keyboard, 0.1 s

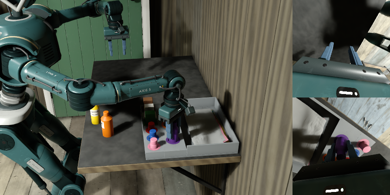R 76 720 992, 0 100 0, -66 0 -75, 33. L -151 603 1475, 0 100 0, -99 0 -15, 49. Base. Camera 1608, -2 50 87, 100 3 0

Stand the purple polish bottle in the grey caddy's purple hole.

R> f2 x4
